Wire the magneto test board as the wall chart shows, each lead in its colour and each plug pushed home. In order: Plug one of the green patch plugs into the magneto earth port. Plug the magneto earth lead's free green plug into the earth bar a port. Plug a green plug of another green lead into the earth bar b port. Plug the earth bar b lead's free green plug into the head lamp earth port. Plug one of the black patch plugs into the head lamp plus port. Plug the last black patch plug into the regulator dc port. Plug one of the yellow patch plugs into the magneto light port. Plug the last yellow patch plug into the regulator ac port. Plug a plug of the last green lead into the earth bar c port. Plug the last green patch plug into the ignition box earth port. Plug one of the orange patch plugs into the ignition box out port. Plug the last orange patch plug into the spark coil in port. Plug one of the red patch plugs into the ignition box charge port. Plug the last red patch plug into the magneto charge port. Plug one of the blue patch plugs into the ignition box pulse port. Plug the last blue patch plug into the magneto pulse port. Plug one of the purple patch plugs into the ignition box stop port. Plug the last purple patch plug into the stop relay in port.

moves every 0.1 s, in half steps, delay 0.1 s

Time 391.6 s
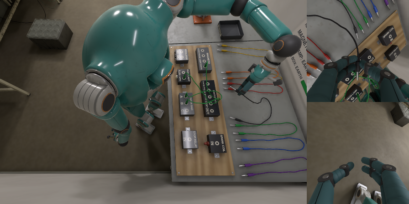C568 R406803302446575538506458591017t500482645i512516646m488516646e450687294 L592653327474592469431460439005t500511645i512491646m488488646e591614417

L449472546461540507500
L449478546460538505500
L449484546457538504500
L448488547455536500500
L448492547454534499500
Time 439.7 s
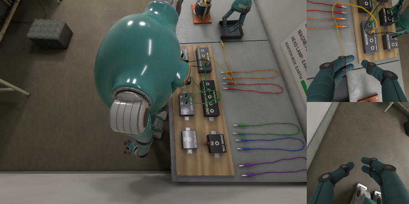C568 R436803275438575523483458589017t500482645i512516646m488516646e481687279 L597654420479594474403482514016t500517645i512484646m488483646e545588471

L534536532535476476500
L528548524528480479500
L517554516514490488500
L510552511504496495500
L504532507
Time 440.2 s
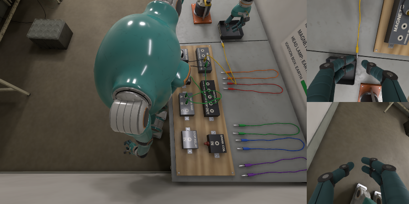C568 R436803275438575523483458589017t500482645i512516646m488516646e481687279 L606666429500600500400500492016t500517645i512484646m488483646e547593472

L501510502
hold
hold
L500526491
L501552484
L501570484
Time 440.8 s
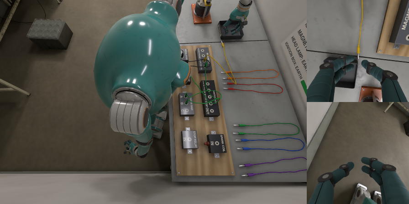C568 R436803275438575523483458589017t500482645i512516646m488516646e481687279 L607672428500600500400500492016t500517645i512484646m488483646e548599472

L502574486500498500500
L500574491
L500564496500498500500
L499546498
L499530498t500496500i500504500m500504500
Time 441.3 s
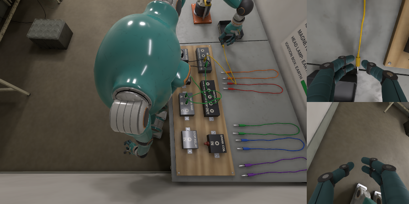C568 R436803275438575523483458589017t500482645i512516646m488516646e481687279 L607690425500600500400500490016t500517645i512484646m488483646e551612470

L500522500t500495500i500505500m500505500
L498520501t500495500m500505500
Lt500495500i500505500m500505500
L501514502t500501500i500505500m500501500
Lt500501500i500505500m500499500
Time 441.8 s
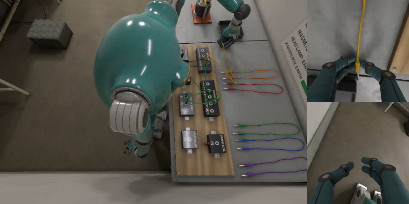C568 R436803275438575523482458589017t500482645i512516646m488516646e481687279 L607693425500600500400500491008t500513646i512489647m488487647e551614470

Lt500494498i500503498m500504498
Lt500483494i500508496m500511496
Lt500475488i500514493m500518492
Lt500475487i500517491m500519491
Lt500478488i500516492m500517492
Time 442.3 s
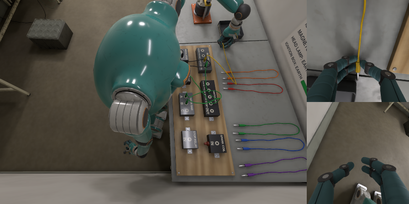C568 R436803275438575523483458589017t500482645i512516646m488516646e481687279 L607694425500600500400500491004t500512644i512492646m488489646e551614470

L501508502t500481491i500513494m500515494
L501500502t500483492i500512495m500514495
L501488502t500484493i500511495m500513495
L501472502t500485493i500510495m500512495
L497450499t500486494i500510496m500512495
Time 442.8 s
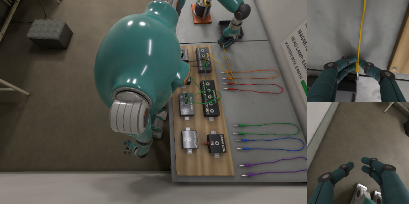C568 R436803275438575523483458589017t500482645i512516646m488516646e481687279 L607693425500600500400500491004t500511644i512491646m488489646e551613470

L492432497499502503500m500511495e496446505
L485416497496506509500t500487494i500509496
L479408495490514516500
L470410493486520521500
L462418492481524525500
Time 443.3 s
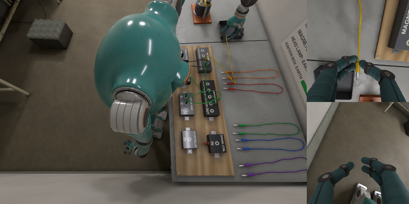C568 R436803275438575523483458589017t500482645i512516646m488516646e481687279 L603671424492600495400492498005t500511645i512491646m488489646e548597471

L457426491477526530500m500511496
L453438491474528529500
L449448488471528531500
L446458487468528530500
L443466489465528529500
